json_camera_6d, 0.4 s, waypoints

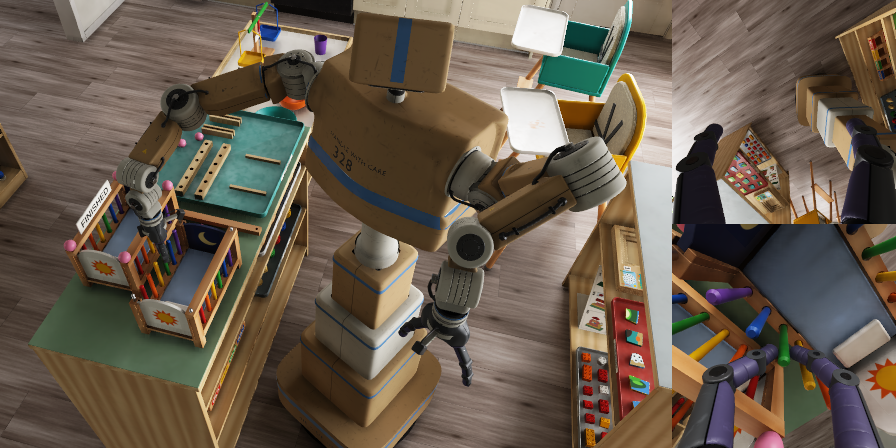R -482 84 1607, -3 66 75, 51 66 -56, 11, tips 0 -14 146, 0 13 146. L 187 248 1093, -3 65 76, -74 -53 42, 126, tips 0 75 146, 0 -74 147. Base. Camera 1439, 4 -65 -76
{"right": {"position": [-0.482, 0.084, 1.607], "rotation": [0.862, -0.367, 0.350, 0.506, 0.659, -0.557], "gripper": 0.011, "thumb": [0.000, -0.014, 0.146], "index": [0.000, 0.013, 0.146]}, "left": {"position": [0.187, 0.248, 1.093], "rotation": [-0.671, 0.548, -0.499, -0.740, -0.527, 0.417], "gripper": 0.126, "thumb": [0.000, 0.075, 0.146], "index": [0.000, -0.074, 0.147]}, "base": [0.000, 0.000, 0.000]}

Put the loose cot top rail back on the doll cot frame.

{"right": {"position": [-0.482, 0.073, 1.593], "rotation": [0.862, -0.366, 0.350, 0.506, 0.665, -0.550], "gripper": 0.025, "thumb": [0.000, -0.022, 0.146], "index": [0.000, 0.020, 0.146]}, "left": {"position": [0.187, 0.248, 1.093], "rotation": [-0.671, 0.547, -0.500, -0.740, -0.527, 0.417], "gripper": 0.126, "thumb": [0.000, 0.075, 0.146], "index": [0.000, -0.074, 0.147]}, "base": [0.001, 0.000, -0.001]}
